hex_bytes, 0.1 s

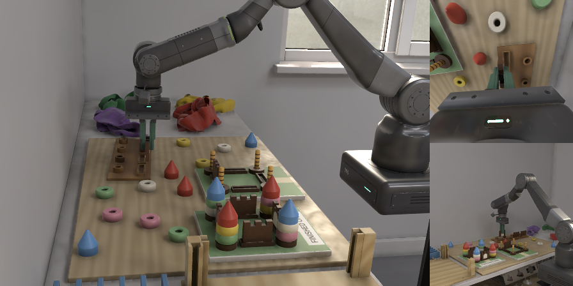R -154 423 1272, -1 100 0, -99 -1 -11, 10. Base. Camera 1339, 1 31 95, 100 -4 0

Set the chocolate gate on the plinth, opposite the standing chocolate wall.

8416EC78E80B7FC7E4EBB800800800
